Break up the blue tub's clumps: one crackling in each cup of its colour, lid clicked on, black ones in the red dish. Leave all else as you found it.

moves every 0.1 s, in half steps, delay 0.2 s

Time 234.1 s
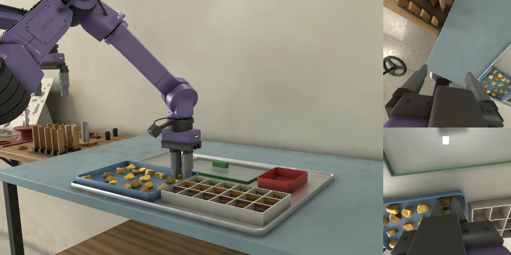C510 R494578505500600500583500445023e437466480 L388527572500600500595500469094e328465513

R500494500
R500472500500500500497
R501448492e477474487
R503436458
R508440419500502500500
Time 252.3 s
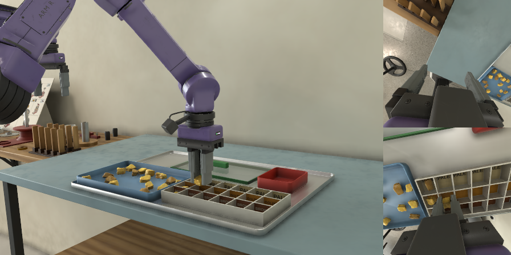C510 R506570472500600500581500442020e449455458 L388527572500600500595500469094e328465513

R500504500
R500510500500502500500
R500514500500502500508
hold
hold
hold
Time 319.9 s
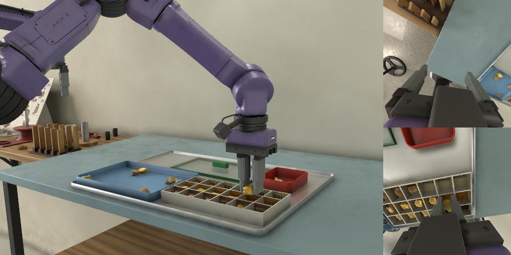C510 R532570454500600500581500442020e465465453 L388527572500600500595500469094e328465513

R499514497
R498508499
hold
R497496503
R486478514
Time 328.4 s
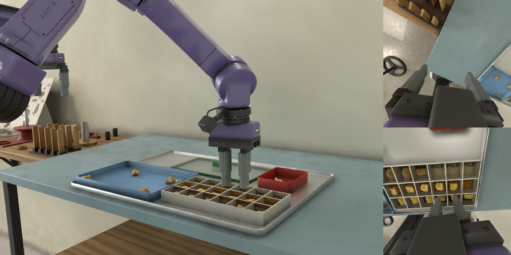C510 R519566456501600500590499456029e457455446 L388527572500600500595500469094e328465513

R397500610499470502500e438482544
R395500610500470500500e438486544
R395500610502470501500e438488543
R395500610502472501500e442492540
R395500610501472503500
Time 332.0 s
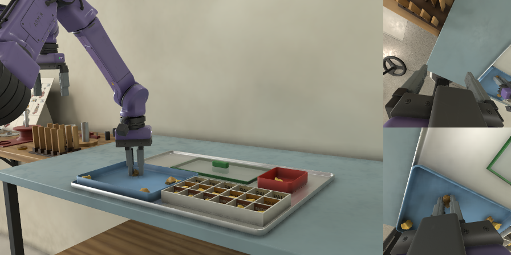C510 R461579520500600500600500503017e427460477 L388527572500600500595500469094e328465513

R506448496500502500497
R534436474500506500496
R563442449500514500508
R592462428499522502500
R605480418499528502500
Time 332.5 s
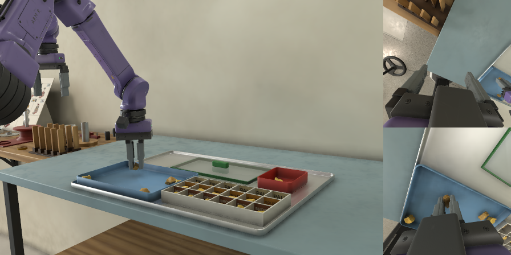C510 R463571518501600500600499501015e427455472 L388527572500600500595500469094e328465513

R612494415500530500500e553496473
R613498413498532499500e552502477
R613500413499532497500e554506478
R611500412498532499500e558510477
R613500413500532500500e561512476
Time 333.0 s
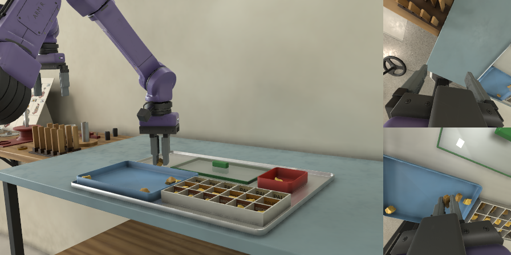C510 R484568502499600501598501482016e438454465 L388527572500600500595500469094e328465513

R614500411500534500500e561516474
R614500411501534498500
R613500413499534497500
R613502413499532497500
R610506416498532499500
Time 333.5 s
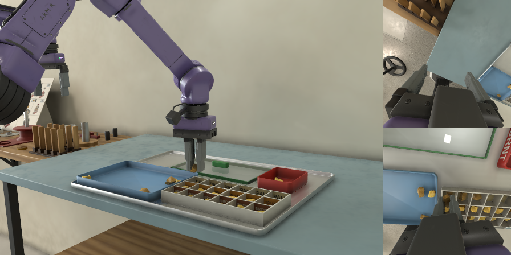C510 R507568484499600501591501460016e451457459 L388527572500600500595500469094e328465513

R595514425498526499500
R577520440500522500500
R549518461
hold
hold
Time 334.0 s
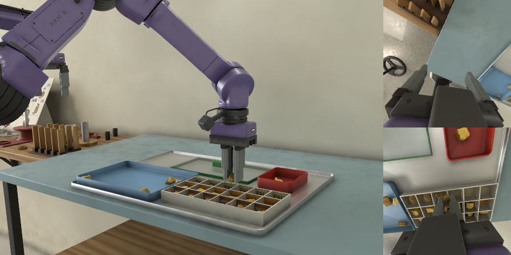C510 R527570469499600500582501443016e463464454 L388527572500600500595500469094e328465513

hold
hold
hold
R500506500
R500512500498500499510
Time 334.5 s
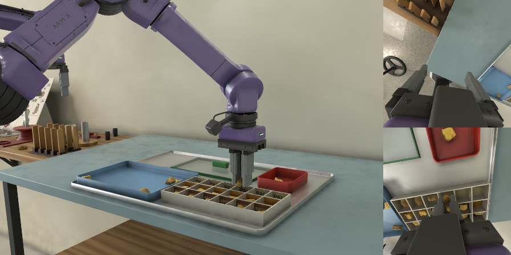C510 R529571467500600501581501441016e464464454 L388527572500600500595500469094e328465513

R500512500498500499508
hold
hold
R496496500
R480478503
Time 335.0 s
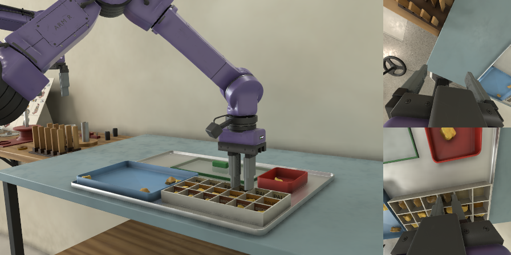C510 R529572467500600500581500441024e464465455 L388527572500600500595500469094e328465513

R458458508500500500503
R424456513500498500500
R395468517500498500506
R374484522e414444512
R365492523500498500506e411450513
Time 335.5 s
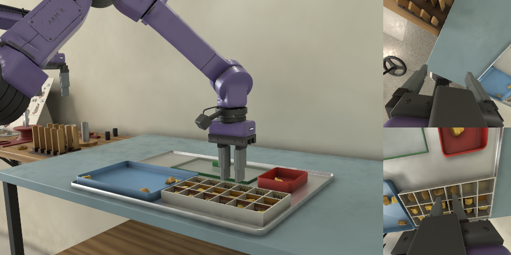C510 R519567469500600500581500442033e456458455 L388527572500600500595500469094e328465513

R363498522500496500500e410456510
R363500522499496502505e410460506
R361500521e411466502
R363500522499498502500e411470498
R374500520e418476496
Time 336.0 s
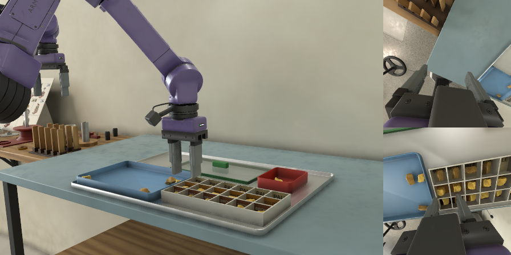C510 R492566474501600500583499444044e437449457 L388527572500600500595500469094e328465513

R395500517e429482494
R429500511501498503500e455490495
Re478494496
hold
hold
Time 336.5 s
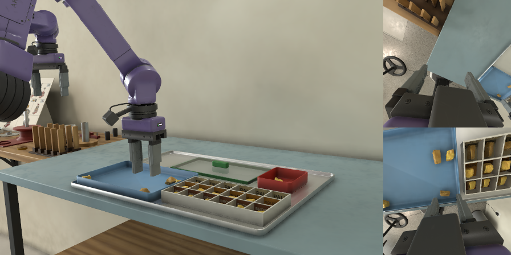C510 R473566477501600500583499444044e424445456 L388527572500600500595500469094e328465513

R498502499500500500500
hold
hold
R500500500
R500514500
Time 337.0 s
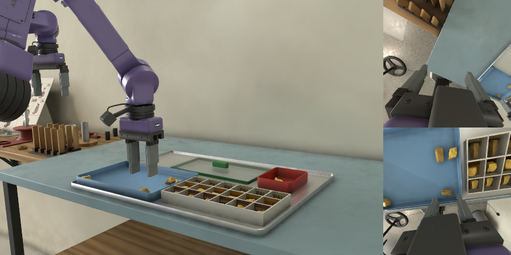C510 R472566477500600500583500445044e424445456 L388527572500600500595500469094e328465513

R498540499
R498560499
R498566499
R500556500500500500497
R500538500
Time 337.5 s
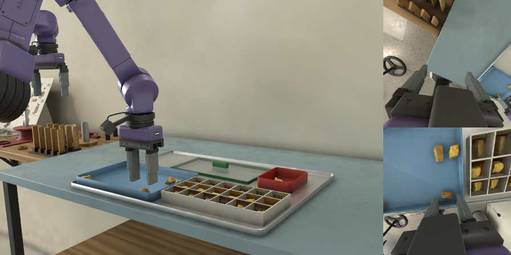C510 R472574477500600500583500445044e430448460 L388527572500600500595500469094e328465513

R499522497500500500497
hold
R498502499500500500497
R500500500
R500500500500500500497
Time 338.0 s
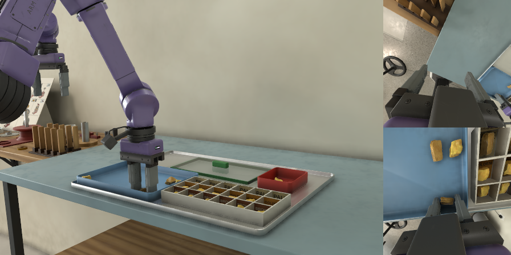C510 R472579477500600500583500445035e435450462 L388527572500600500595500469094e328465513

hold
R500500500500500500497
hold
R500500500500500500497
hold
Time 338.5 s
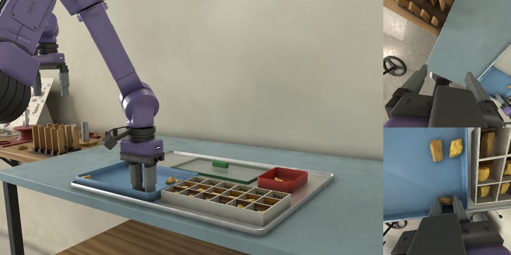C510 R472579477500600500583500445029e435450462 L388527572500600500595500469094e328465513

R500484500
R502458501
R521440495
R552438488
R585452479
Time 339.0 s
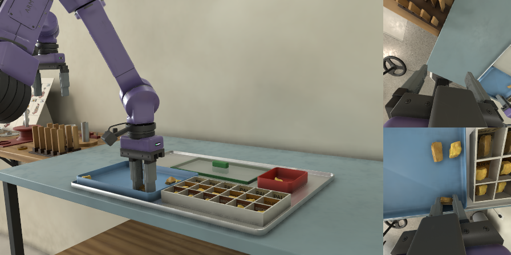C510 R473574477500600500583500445027e431448459 L388527572500600500595500469094e328465513

R609472474500502500500
R620488472
R624496469e574528498
R624498469500504500500
R624500469
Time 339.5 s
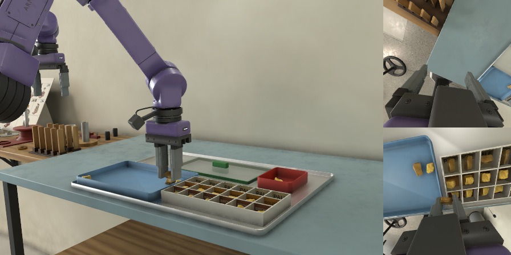C510 R493568472499600500583501444027e440449456 L388527572500600500595500469094e328465513

R626500469
R626502469499502497500
R626502469499502497500
R623504470
R616508472501502498500
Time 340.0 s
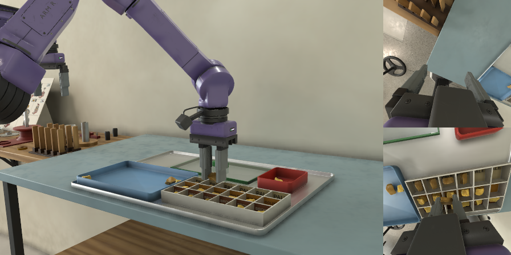C510 R518568466499600500582501442027e456458454 L388527572500600500595500469094e328465513

R600518474501502498500
R574520481
R542516491
R518506498
hold
